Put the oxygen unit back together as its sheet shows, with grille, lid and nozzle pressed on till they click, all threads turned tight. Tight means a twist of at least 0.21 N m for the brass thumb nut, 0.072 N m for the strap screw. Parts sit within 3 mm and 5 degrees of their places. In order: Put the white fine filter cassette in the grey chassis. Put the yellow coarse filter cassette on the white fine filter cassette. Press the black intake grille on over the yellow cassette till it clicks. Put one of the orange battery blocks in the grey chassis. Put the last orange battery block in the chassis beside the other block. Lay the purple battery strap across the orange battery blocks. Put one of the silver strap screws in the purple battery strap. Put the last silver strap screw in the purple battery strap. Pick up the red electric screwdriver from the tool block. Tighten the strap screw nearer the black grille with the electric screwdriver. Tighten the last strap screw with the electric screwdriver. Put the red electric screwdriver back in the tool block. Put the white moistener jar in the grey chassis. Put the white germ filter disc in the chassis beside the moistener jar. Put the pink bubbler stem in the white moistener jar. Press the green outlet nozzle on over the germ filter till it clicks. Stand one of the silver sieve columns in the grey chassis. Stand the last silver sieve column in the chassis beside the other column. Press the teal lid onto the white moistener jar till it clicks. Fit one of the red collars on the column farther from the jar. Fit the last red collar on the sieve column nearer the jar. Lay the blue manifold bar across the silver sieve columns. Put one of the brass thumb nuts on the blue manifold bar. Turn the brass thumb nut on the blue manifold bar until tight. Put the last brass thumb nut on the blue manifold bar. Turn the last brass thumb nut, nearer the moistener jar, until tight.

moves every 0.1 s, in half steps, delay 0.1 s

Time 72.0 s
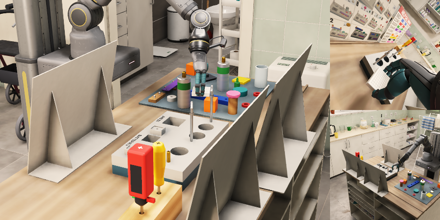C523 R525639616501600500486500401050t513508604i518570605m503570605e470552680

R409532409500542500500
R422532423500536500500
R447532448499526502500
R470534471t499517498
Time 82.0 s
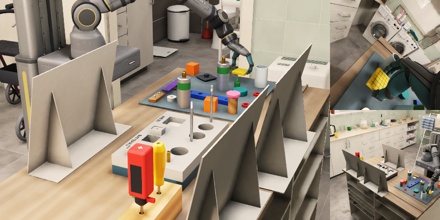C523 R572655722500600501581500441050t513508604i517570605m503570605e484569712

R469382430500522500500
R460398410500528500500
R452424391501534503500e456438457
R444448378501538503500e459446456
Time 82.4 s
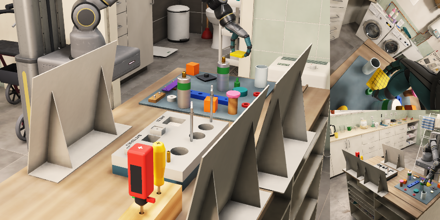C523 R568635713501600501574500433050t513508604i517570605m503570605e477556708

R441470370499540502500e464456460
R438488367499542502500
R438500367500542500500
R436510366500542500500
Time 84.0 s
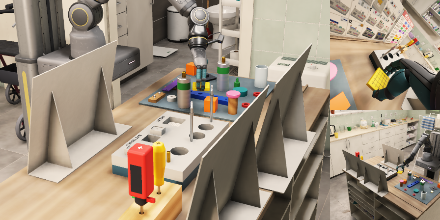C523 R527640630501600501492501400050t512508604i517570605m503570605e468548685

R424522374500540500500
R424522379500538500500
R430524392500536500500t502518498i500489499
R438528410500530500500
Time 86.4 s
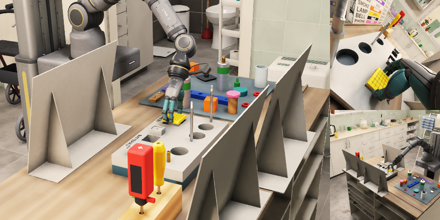C523 R506652597501600500456500410050t514507604i518570605m503570605e472560669

R498508499t500518498
hold
R500502500
hold
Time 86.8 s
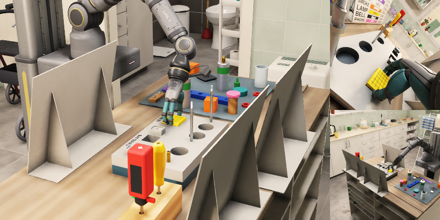C523 R506654597500600500456500410050t513507604i518570605m503570605e472561669

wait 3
R500500500
hold
hold
Rt500509500i500494500m500497500
Rt501500500i500499500m500499500
Rt500499500i500501500m500501500
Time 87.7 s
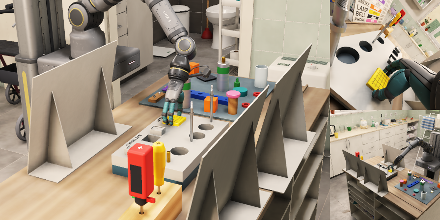C523 R506654597501600500456500410050t513507604i518570605m503570605e472561669

Rt500499500i500502500m500502500
Rt500499500i500502500m500502500
Rt500498500i500503500m500503500
R500500500t500497500i500503500m500504500
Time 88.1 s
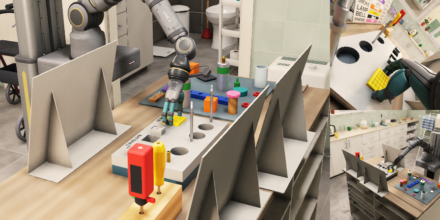C523 R506654597501600500456500410055t513505604i518572605m503573605e472561669

Rm500503500
hold
hold
R501486503t500506500i500494500m500494500
R502464507t500512500i500489500m500489500
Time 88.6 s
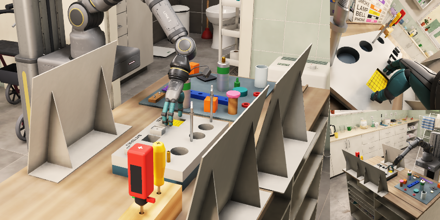C523 R506654597500600500456500410060t513503605i518575605m503575605e473561669

R506442528498496499500t500512500i500489500m500488500
R514430559500492500500t500502500i500499500m500499500
R521430590500486500500t500507499i500495499m500498499
R528438611500482500500t500502500i500498500m500498500
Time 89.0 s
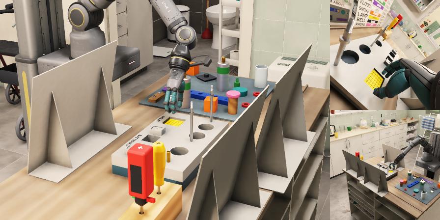C523 R508645603501600499458500409041t513512605i518566605m503566605e470556673

R530448623500480500500t500501500i500499500m500499500
R531456630502478501500t500505500i500496500m500497500e463450557
R533464633502478501500t500501500i500499500m500498500
R532470634502476501500t500506499i500496499
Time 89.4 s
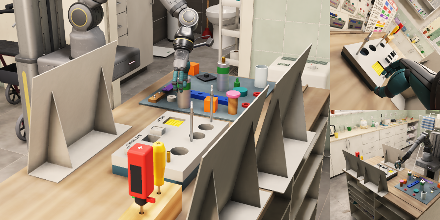C523 R513637623501600499469500405034t513517604i518562605m503564605e465546683

R532476634502476501500t500499500i500501500
R531480636502474501500
R531486636502472501500
R533490637502472501500
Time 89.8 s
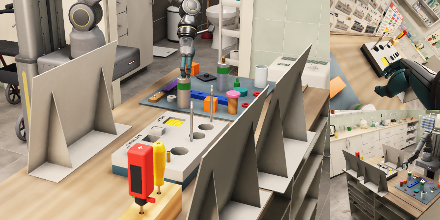C523 R518633645501600500482500402032t513517604i518562605m503562605e460541691

R533496637499470502500
R531500636499470502500
R531506636500468500500
R531510636502468501500
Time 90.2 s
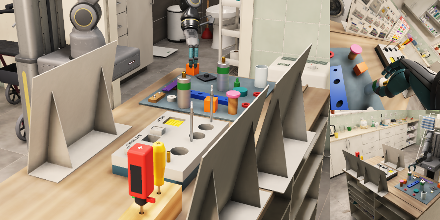C523 R523632668501600499499499400033t513517604i518562605m503562605e457539698

R532514634502468501500
R532520634502466501500
R532526634502466501500
R530532634502464501500
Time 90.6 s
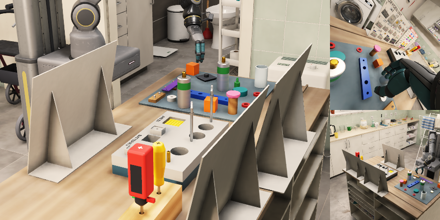C523 R528635690500600500518500402033t513517604i518562605m503562605e459540703

R531538632502464501500
R530546629500462500500
R527554624501464498500
R527564620501464498500
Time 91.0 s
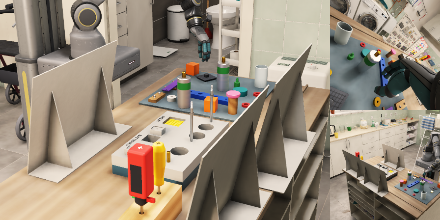C523 R533641712500600500537500407033t513517604i518562605m503562605e464544710

R523572603503466499500
R518574582502472501500e538552534
R511568556502480501500
R507554533
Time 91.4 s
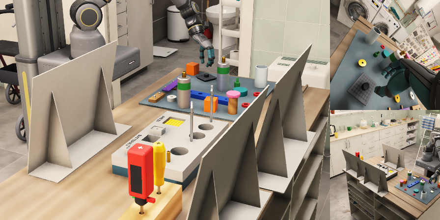C523 R537653728499600500553500415033t513517604i518562605m503562605e470552718

R503540514501494498500
R500526504
R500514500
hold
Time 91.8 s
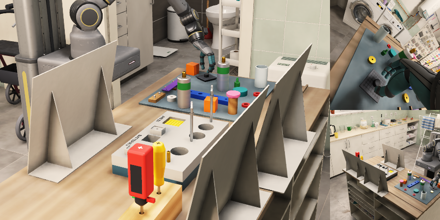C523 R538659731500600500556500417033t513517604i518562605m503562605e474557720

hold
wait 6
R500500496
hold
hold
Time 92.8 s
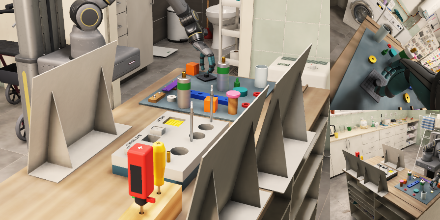C523 R538660731500600500556500417033t513517604i518562605m503562605e474558720

R501498498
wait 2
R501508498
R503518497
R503526497
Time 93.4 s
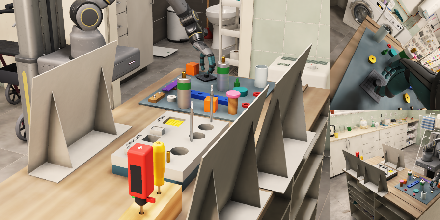C523 R538660731500600500556500417033t513517604i518562605m503562605e474558720

R501526498
hold
R498508499
hold
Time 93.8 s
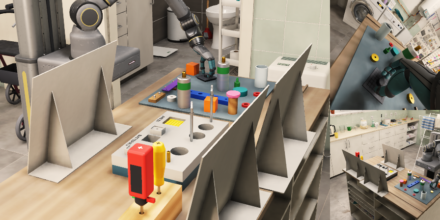C523 R538664731500600500556500417033t513517604i518562605m503562605e475560721

R501502498t500503500i500498500m500497500
Rt500505500i500496500m500495500
Ri500496500m500495500
Rt500504500i500496500m500495500
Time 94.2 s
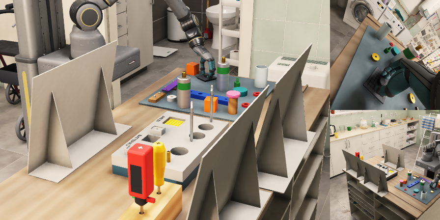C523 R538665731500600500556500417029t513519604i518560605m503560605e476561722

Rt500504500i500496500m500495500
Rt500504500i500496500m500495500
Rt500504500i500496500m500495500
Rt500504500i500496500m500495500
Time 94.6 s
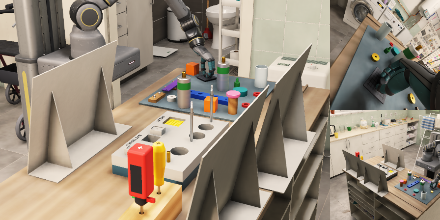C523 R538665731500600500556500417019t513523604i518555605m503554605e476561722

Rt500504500i500496500m500497500
Rt500499500i500495500m500500499
Rt500502499i500498500m500498499
Rt500508498i500497499m500496499
Rt501515496i499494498m501495499
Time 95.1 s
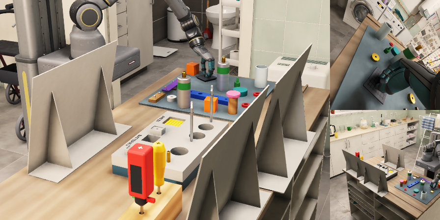C523 R538665731500600500556500417014t513524605i518551606m503551605e476561722

Rt501514496
Rm501495498
Ri500493498m500495498
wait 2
R498474495
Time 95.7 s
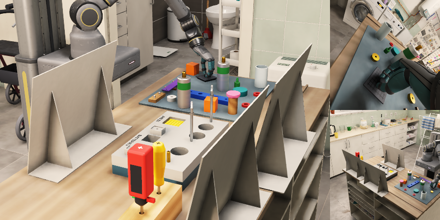C523 R538665731500600500556500417013t513526604i518551605m503551606e476561722

R495446490500502500500
R487416467500512500500
R479402443500522500500
R468402415500532500500i499493497m500494498
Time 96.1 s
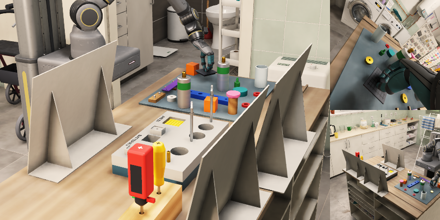C523 R537656728500600500554500416012t513526604i518551606m503551606e473556720

R462408398502536501500t501514496i499492497
R459418384499540502500t501516495i499491496m501493497
R459426377499542502500i499490496m501493497
R459434373499542502500t501517494
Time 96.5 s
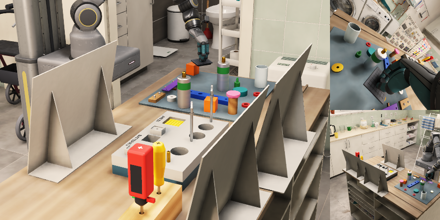C523 R531642712501600501536500407012t513526604i518550605m503551606e465545712

R459442368499542502500i499491497
R458450364500540500500
R461456363500538500500
R461462361500536500500
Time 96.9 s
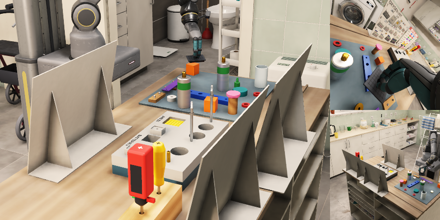C523 R525632691501600501514500401012t513526604i517551605m503551606e457539705

R462470359499536502500
R463476357499534502500
R463482357499534502500
R465488356500532500500
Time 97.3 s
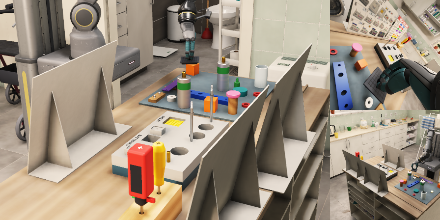C523 R519627668500600501494501400012t513526604i517551605m503551606e453537699

R468494355500530500500
R470500356500528500500
R470506356500526500500
R472514354500524500500
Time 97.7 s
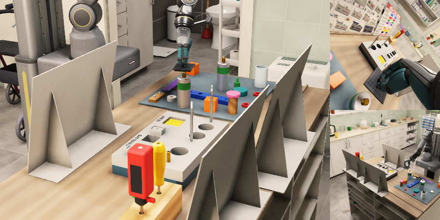C523 R514627645500600501477501403012t513526604i517551605m503551606e454537694

R474520355500522500500
R475530358498520499500
R477538358498518499500e540544434
R480550364498516499500
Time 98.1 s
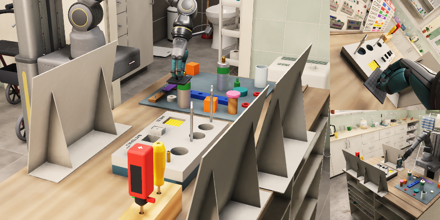C523 R510630622500600501465501406012t513526604i517551605m503551606e460542686

R483562371500512500500
R486572392500508500500
R492574415
R495566447498502499500
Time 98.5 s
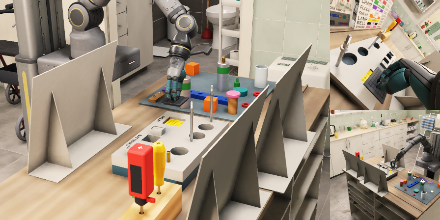C523 R507640602500600502458502409012t513526604i517551605m503551606e467551675

R499552474t500516495
R501536492
R501522498
R500512500
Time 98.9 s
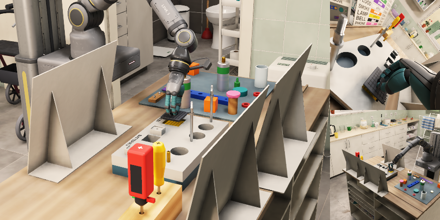C523 R507649597500600501458501409012t513526604i517551605m503551606e471558670

hold
hold
hold
hold
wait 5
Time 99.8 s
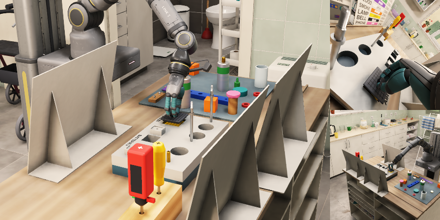C523 R507650597500600501458501409012t513526604i517551605m503551606e471559670

hold
hold
R500500500
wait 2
R499502502
R497506501499498502500
R497510501499498504500
R497512501
R499512502
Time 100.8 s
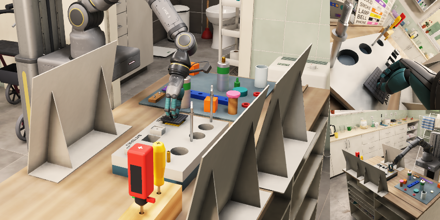C523 R506651597499600500458500409012t513526604i517551605m503551606e472559670

R500510500
hold
R498504499
hold
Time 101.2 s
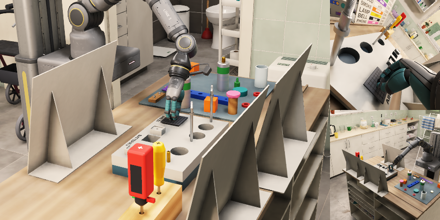C523 R506652597498600500458500409012t513526604i517551605m503551606e473560670

hold
hold
R500506500
R500514500
R500520500
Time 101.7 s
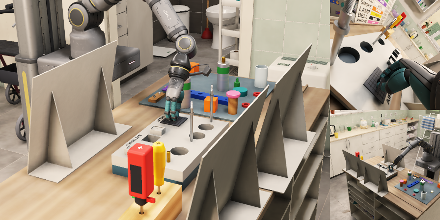C523 R506653597498600500458499409012t513526604i517551605m503551606e473560670

R500524500
R500526500
Rt501517494
hold
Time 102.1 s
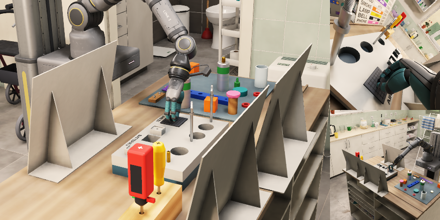C523 R506653597499600500459499409012t513526604i517551605m503551605e473561670

hold
R500516500
R500508500
R500502500
R500494500
hold
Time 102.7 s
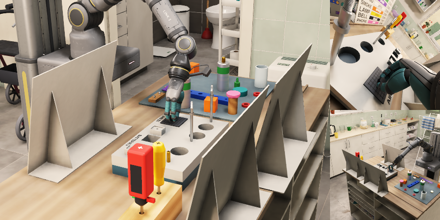C523 R506653597499600500458500409012t513526604i517551605m503551605e473561670

hold
R500494500
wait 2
Rt501508498i500495499m500496499
Rt500499500i500499500m500499500
Ri500501500m500501500
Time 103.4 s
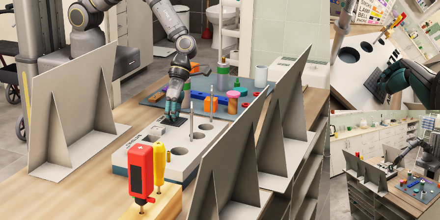C523 R506653597498600500458500409013t513526604i518551606m503551606e473561670

Rt500499500i500502500m500502500
Rt500499499m500502499
Rt500498500i500503500m500503500
Rt500495500i500504500m500505499
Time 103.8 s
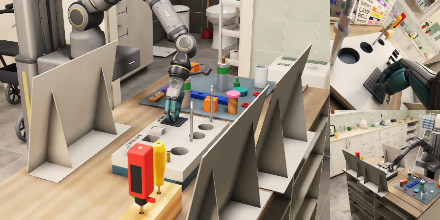C523 R507652597498600500458500409017t513524604i518554606m503554606e473560670

Rt500497500
hold
Ri500501500
R499488502t500496500i500505500m500504500
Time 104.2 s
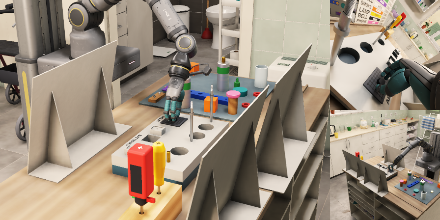C523 R506652597498600500458500409024t513521604i518557606m503558605e473560670

R501466503500498500500t500490500i500510499m500510500
R512454520500494500500t500487501i500513500m500513500
R532458551500488500500i500510500
R550476581500484500500t500494500
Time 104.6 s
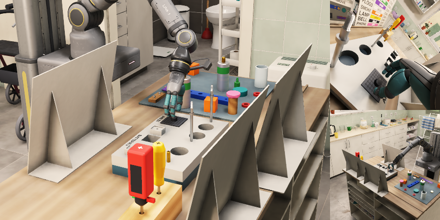C523 R507648599498600500460499408045t513511605i518568605m503569605e471558671

R564494602501482498500
R569506610501482498500
R569514615501484498500e515496544
R569516615500488500500e517502541
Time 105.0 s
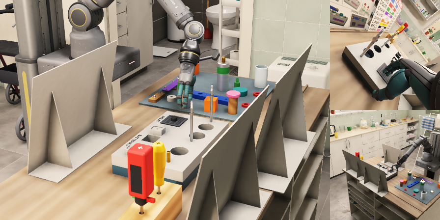C523 R518646615499600500469500405052t513507605i518571606m503572605e472554679

R568514614500492500500e519506539
R568512614501494498500e522512543
R567510616501498498500
R560512607503502499500
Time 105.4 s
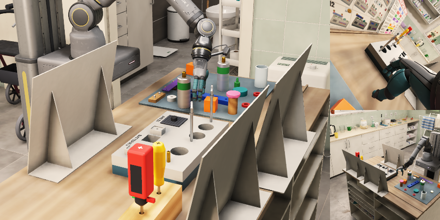C523 R529649634500600500474500403052t513507604i518571606m503572605e475555686

R550514592501506498500
R536518567
R521524540500504500500
R508524518
